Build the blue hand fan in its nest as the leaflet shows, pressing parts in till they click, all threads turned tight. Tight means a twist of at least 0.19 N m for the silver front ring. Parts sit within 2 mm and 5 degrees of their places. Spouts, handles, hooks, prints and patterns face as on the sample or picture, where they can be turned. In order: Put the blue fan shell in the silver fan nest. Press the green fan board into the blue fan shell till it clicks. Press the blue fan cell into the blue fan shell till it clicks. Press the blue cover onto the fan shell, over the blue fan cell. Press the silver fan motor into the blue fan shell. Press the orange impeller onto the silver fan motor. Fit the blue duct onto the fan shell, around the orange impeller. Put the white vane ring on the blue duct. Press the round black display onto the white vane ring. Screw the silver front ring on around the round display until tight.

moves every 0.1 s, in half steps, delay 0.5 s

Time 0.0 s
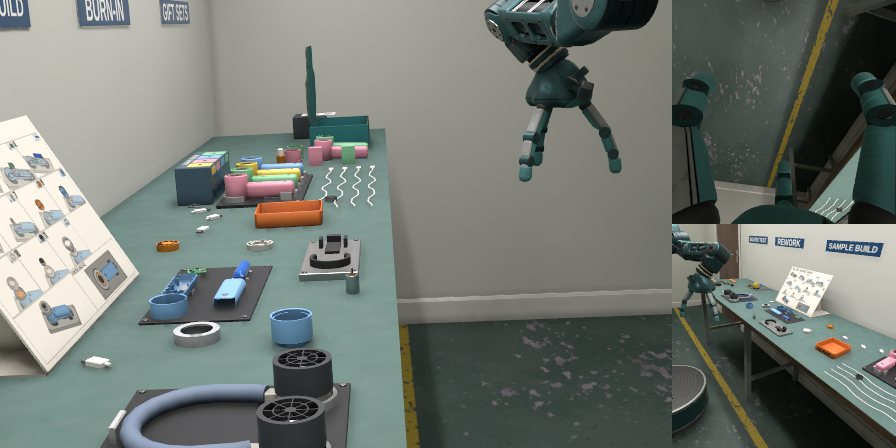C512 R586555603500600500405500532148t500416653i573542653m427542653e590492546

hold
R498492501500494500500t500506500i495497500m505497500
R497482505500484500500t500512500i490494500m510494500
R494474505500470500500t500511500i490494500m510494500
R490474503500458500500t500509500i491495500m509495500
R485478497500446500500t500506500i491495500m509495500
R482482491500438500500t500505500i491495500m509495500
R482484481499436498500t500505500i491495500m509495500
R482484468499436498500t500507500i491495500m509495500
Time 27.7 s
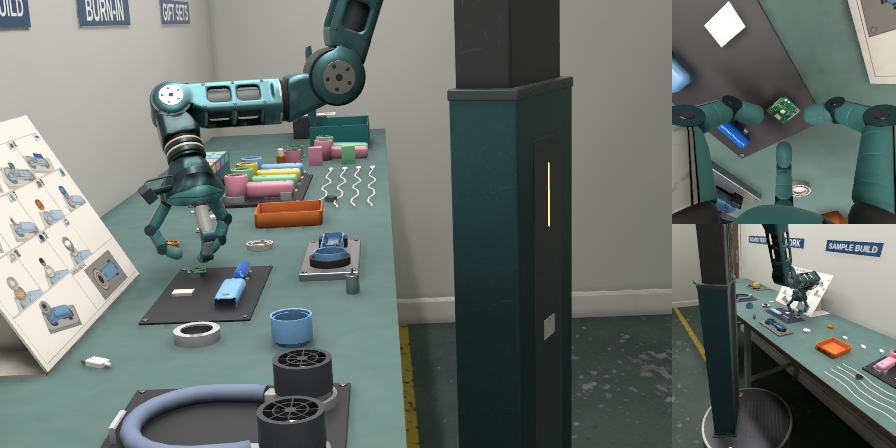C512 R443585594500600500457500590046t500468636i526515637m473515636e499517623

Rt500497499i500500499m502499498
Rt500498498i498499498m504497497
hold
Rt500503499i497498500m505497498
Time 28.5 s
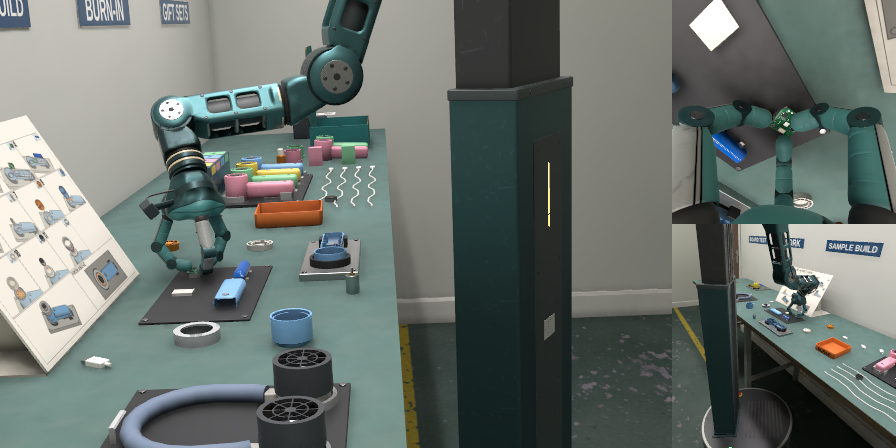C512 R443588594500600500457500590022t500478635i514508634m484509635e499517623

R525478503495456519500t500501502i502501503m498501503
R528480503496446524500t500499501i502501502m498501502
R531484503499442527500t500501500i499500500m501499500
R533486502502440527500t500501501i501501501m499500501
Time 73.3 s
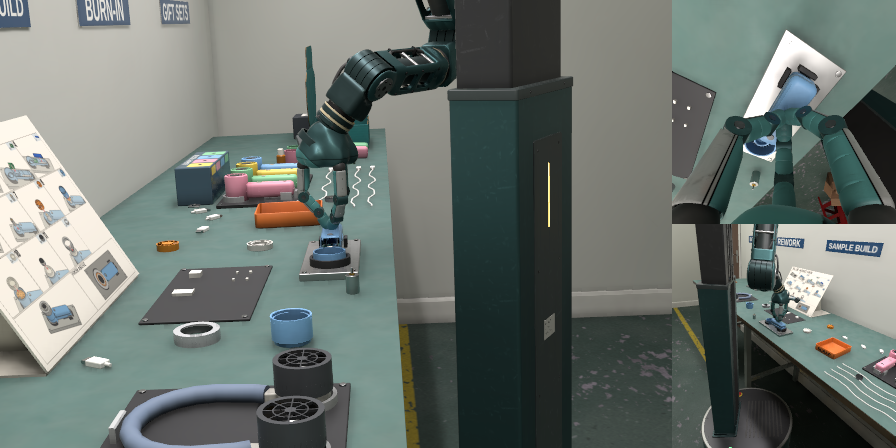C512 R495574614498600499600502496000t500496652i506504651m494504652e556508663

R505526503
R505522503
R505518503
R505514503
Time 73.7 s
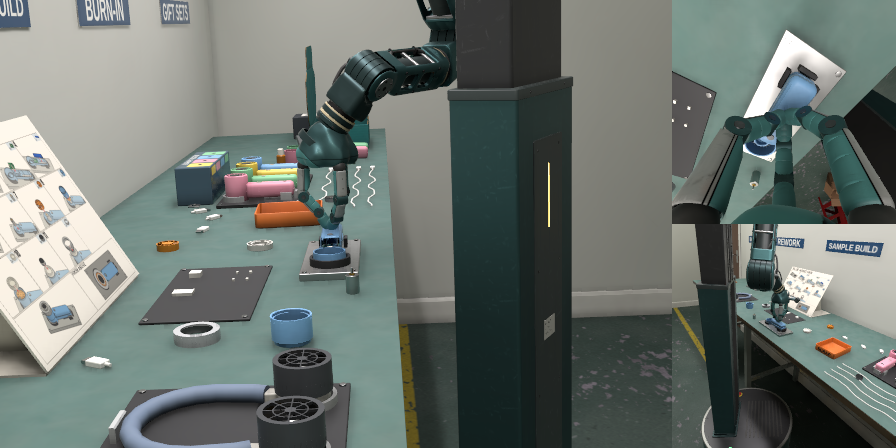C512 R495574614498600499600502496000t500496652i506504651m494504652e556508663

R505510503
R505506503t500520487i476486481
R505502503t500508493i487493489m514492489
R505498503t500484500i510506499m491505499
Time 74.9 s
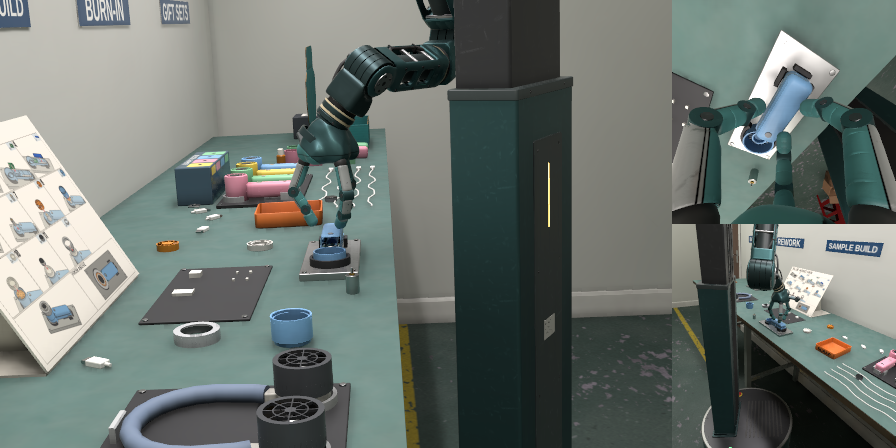C512 R496572614500600500600500495055t500463653i531518653m470518653e556508663

R500498500
hold
hold
Rt500506500i496498500m505497500
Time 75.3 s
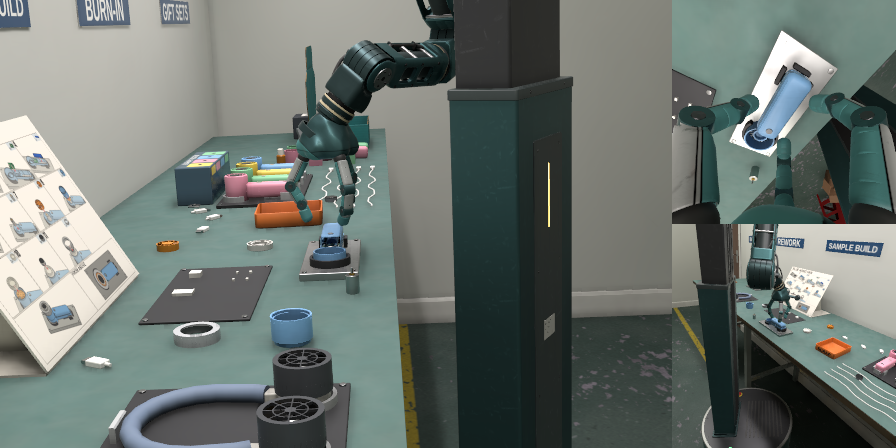C512 R496571614500600500600500495062t500461653i534520652m466520653e556508663

R500502497
R500504497t500506500i496498500m505497500
Rt500506500i496498500m505497500
R500504500t500506500i496498500m505497500
R500504500t500506500i496498500m505497500
R502504499t500506500i496498500m505497500
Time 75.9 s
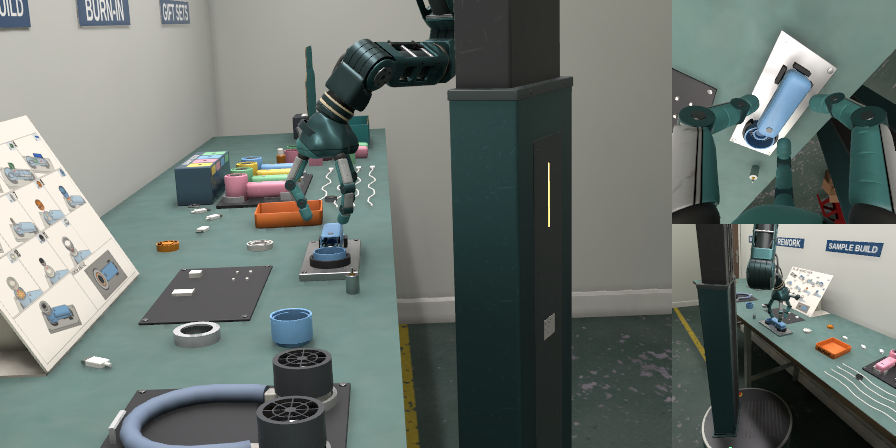C512 R496571614500600500600500495058t500464653i533519652m468518653e556508664

R502504499t500506500i496498500m505497500
R500504497t500506500i496498500m505497500
R499504498t500506500i496498501m505497500
Rt500506500i496498501m505497500
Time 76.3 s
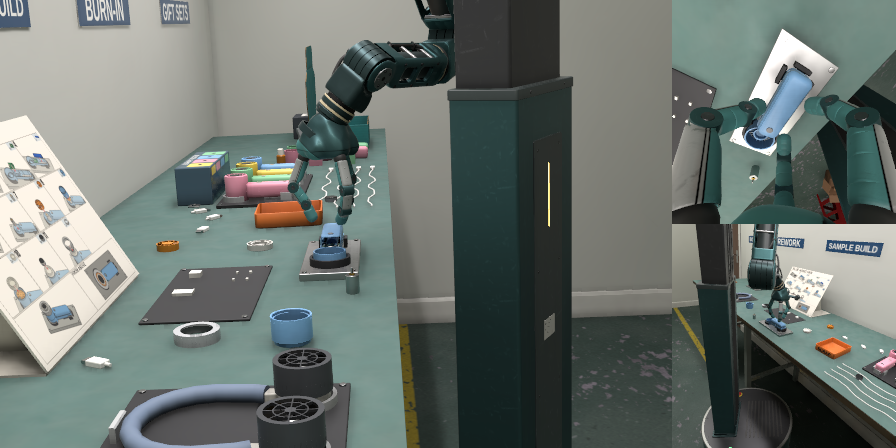C512 R496571614500600500600500495046t500470653i529517652m473515653e556508664

R502504499t500506500i496498500m505497500
Rt500506500i494497500m505497500
R502504499t500506500i494497500m505497500
Rt500506500i495497500m505497500
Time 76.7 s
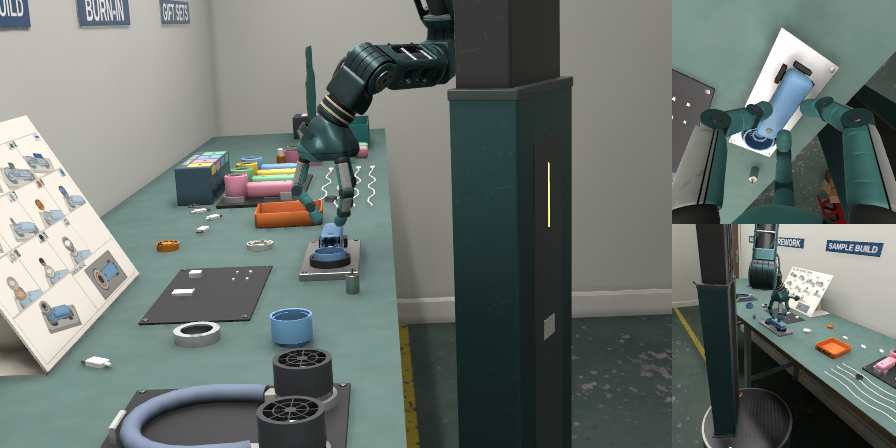C512 R496572613500600500600500495032t500478653i524514652m480512653e555508664

R500504497t500506499i494497499m505497499
Rt500506499i494497499m506497499
Rt500505500i495497500m505497500
R500504500i496498500m504497500
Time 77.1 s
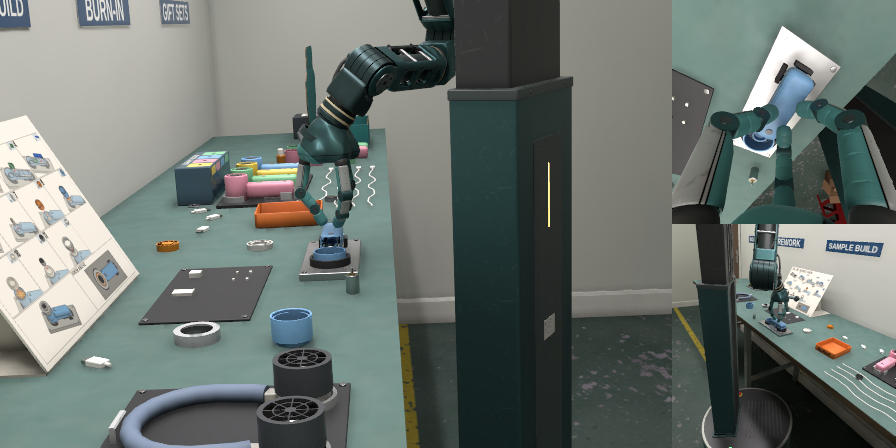C512 R496573613500600500600500496019t500486653i519511653m485509653e554508664

R500508500i496497500m505497500
R501512502i495497500
R501516502i495497500
R503522503i495497500
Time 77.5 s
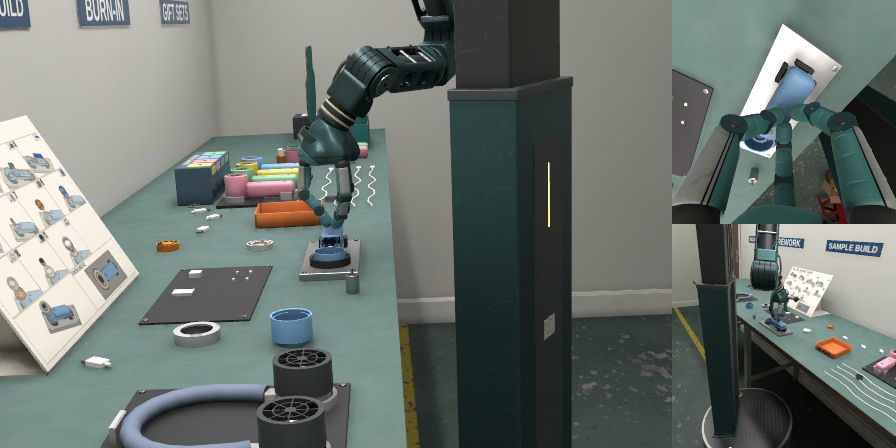C512 R496573613500600500600500495005t500493652i513507652m491505653e554508664

R503528503t500510495i490494494m512493493
R503532503t500517490i480488486m522488485
R504536505t500524485i473484478m529483477
R504536505
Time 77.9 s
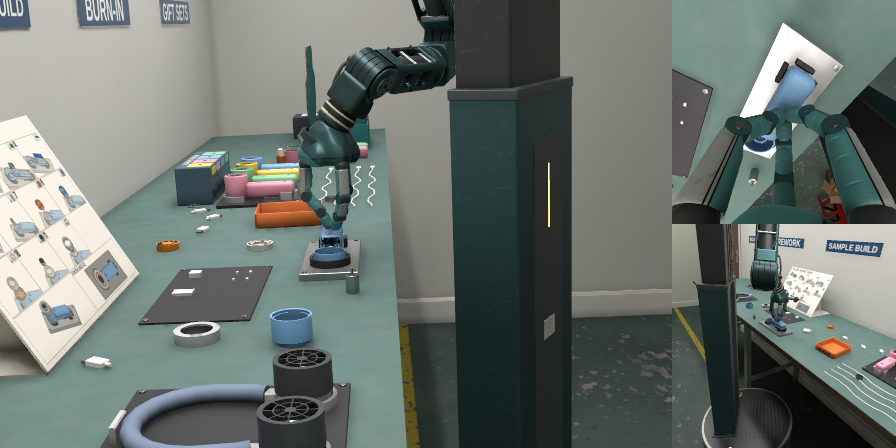C512 R496574613499600499600501495000t500493653i509505653m493504654e554508664

R505538506
Rt500521486i475486480m527484479
hold
R497500500500500500500
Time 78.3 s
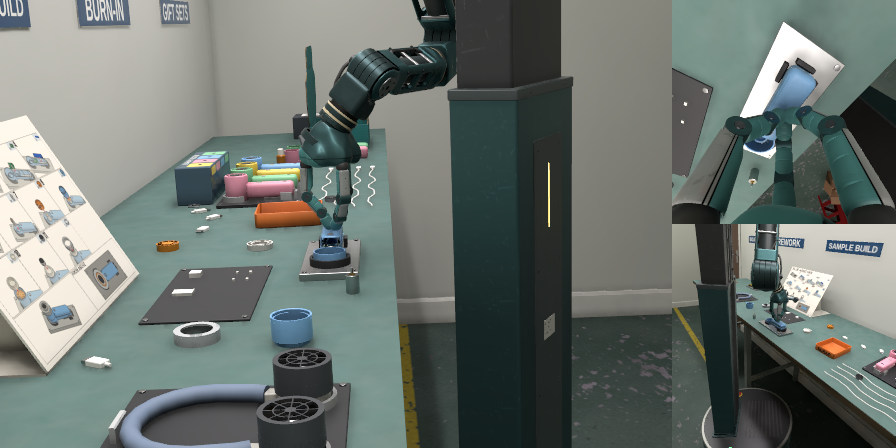C512 R496574612498600499600502496000t500495652i507504652m494503652e553508665

hold
hold
hold
hold
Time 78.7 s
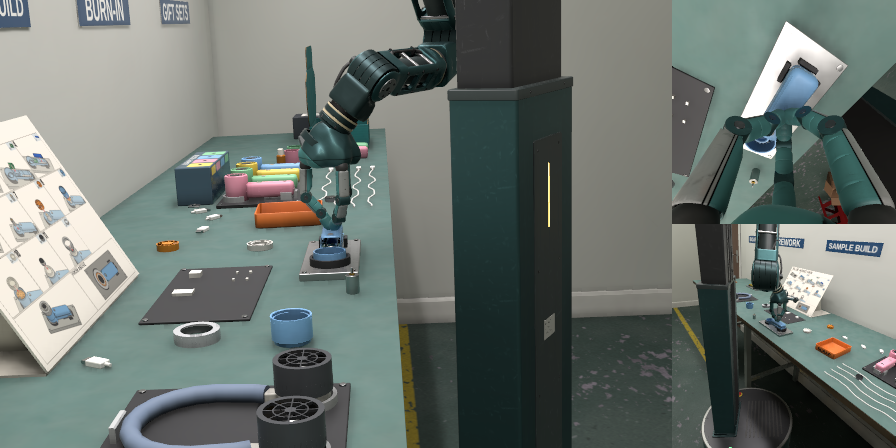C512 R496574612498600499600502496000t500495652i506504652m494503652e553508665

R500498500500500497500t500519488i478488483m524486481
R500496500501500494500t500501496i495497494m506496493
R500496500502500496500t500478500i517510500m483510499
Rt500469500i526515501m473515500
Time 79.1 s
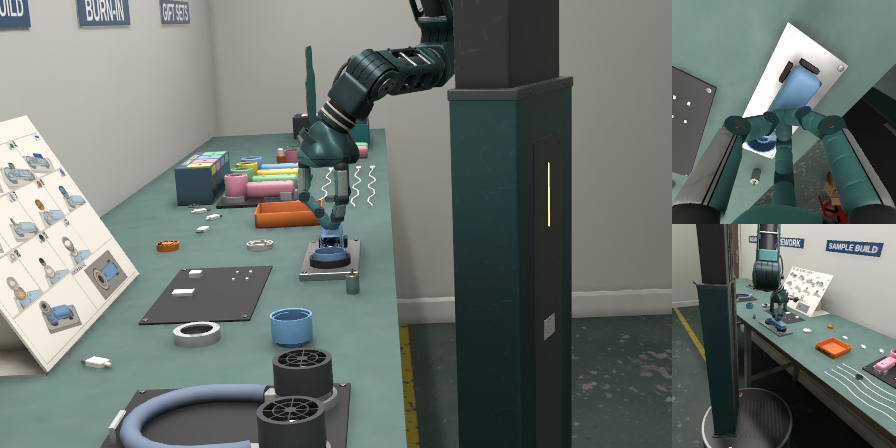C512 R495574612498600499600502496000t500494652i506504651m494503652e553508665

R501498502
Rm484509502
R504498502
hold
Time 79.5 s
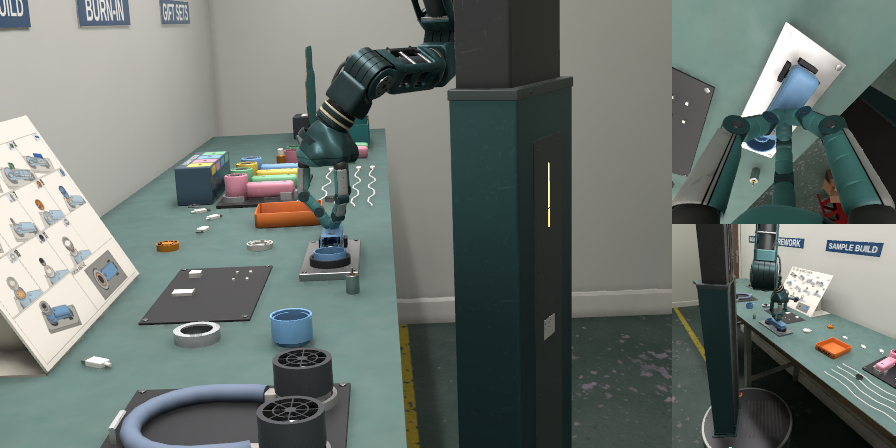C512 R496574612500600500600500496002t500490651i508505650m493504650e554509663

R503500500
R501500502t500501501i499500500m501500500
R503500503
R504500502
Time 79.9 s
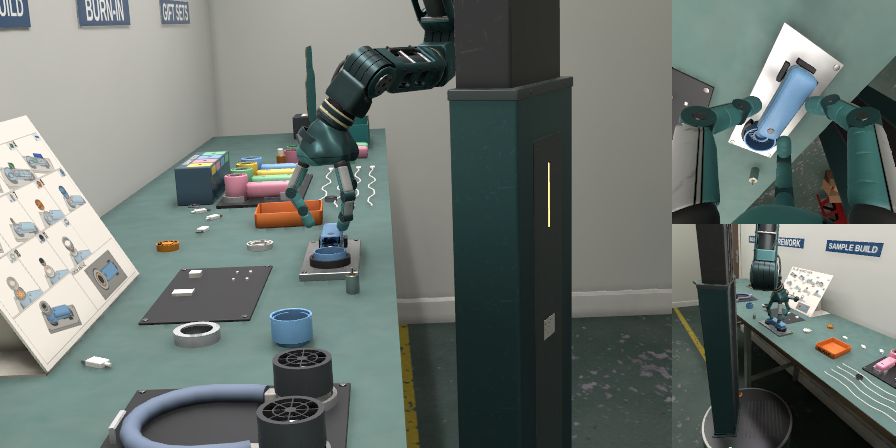C512 R496573612500600500600500496056t500463652i531518652m469518652e554509664

hold
R503500500
R501500502
R501500502
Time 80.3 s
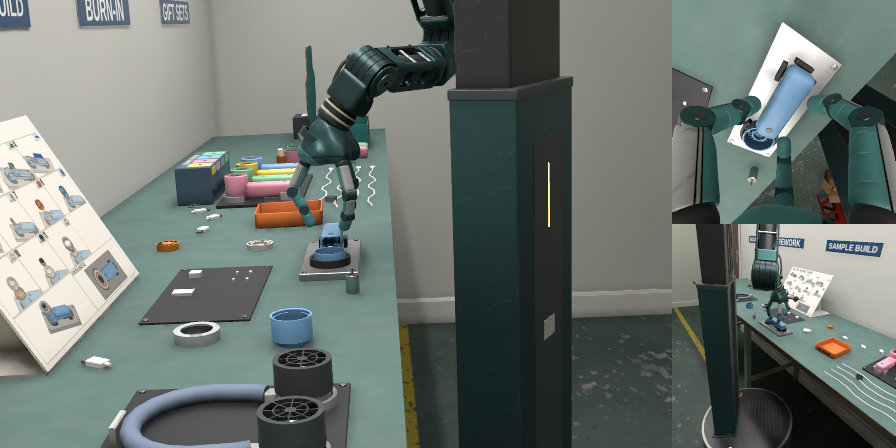C512 R497573613500600500600500496057t500463653i532518652m468518653e553508665

R501500502
R503500500
R502506499
R500514500
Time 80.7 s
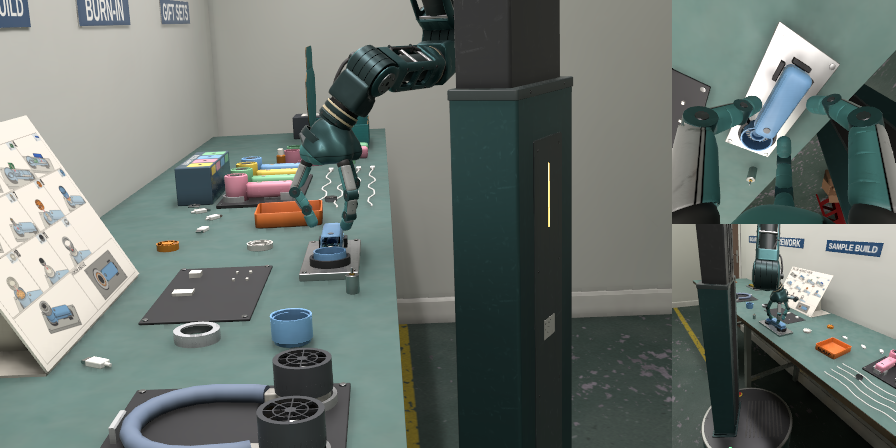C512 R497573613500600500600500496056t500464653i532518652m469518653e553508666

R500520500
R500520500
R500518500
R500516500
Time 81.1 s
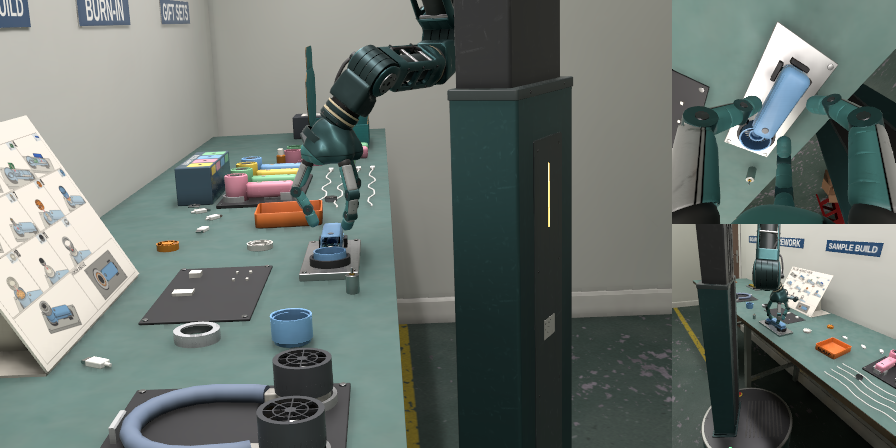C512 R498573613500600500600500496056t500464653i532518652m469518653e553508666

R500510500
R500504500
hold
Rt500504500i498499500m503498500
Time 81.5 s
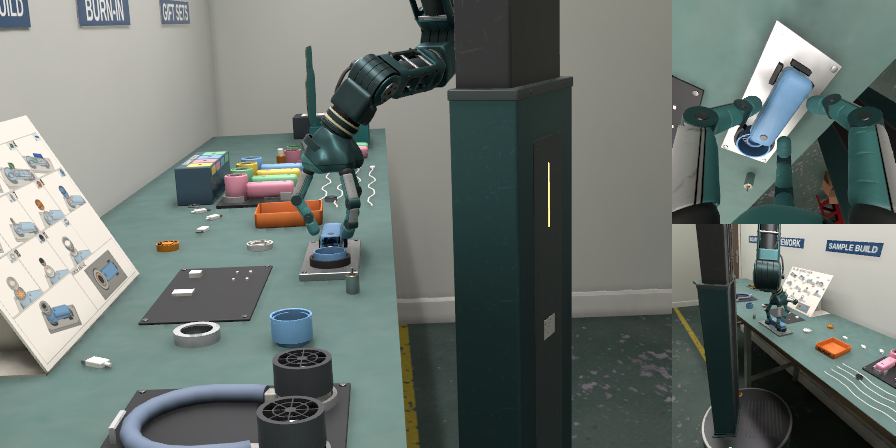C512 R498577613500600500600500496056t500464653i531518652m469518653e552508666

Rt500506500i493496500m508495500
Rt500506500i491495500m505497500
Rt500506500i496498500m505497500
Rt500501499i495497499m500500499
Rt500505498m505497498
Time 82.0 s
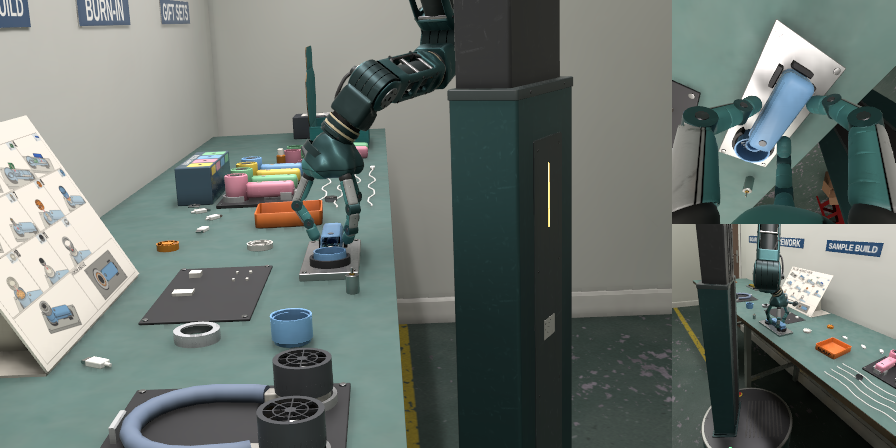C512 R498579613500600500600500496055t500465653i531518652m469518653e552508666

Rt500508497i491495497m509495497
Rt500512496i488493495m513492495
Rt500512496m511494496
Ri492495497m508495497
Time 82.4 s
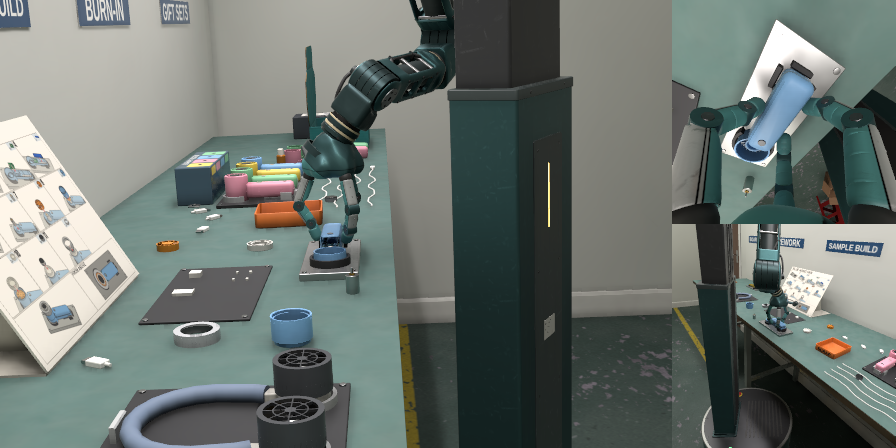C512 R498579613500600500600500496046t500468654i527515653m473515653e552508666

Ri495496498m505496498
Ri496496498m504496498
Ri496496498m504496498
Ri496496498m504495498
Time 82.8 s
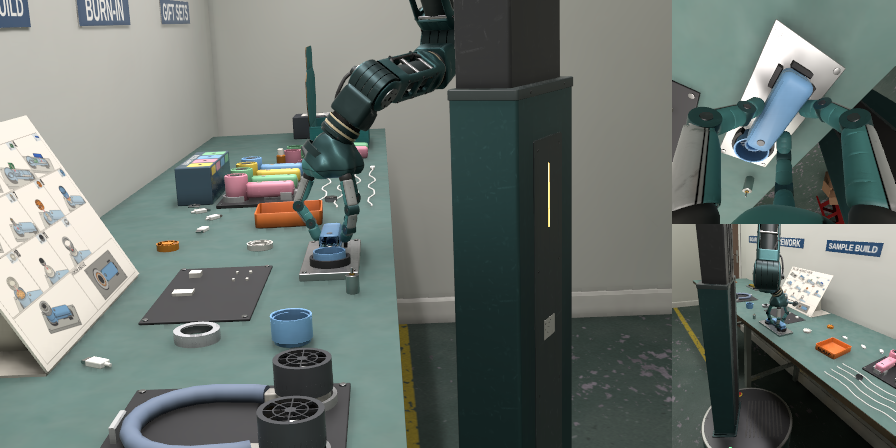C512 R498579613500600500600500496039t500467653i522513651m478512651e552508666

Ri496495498m504495498
Ri497495498m503495498
R500496500i497494498m503494498
R500492500i497494498m503494498
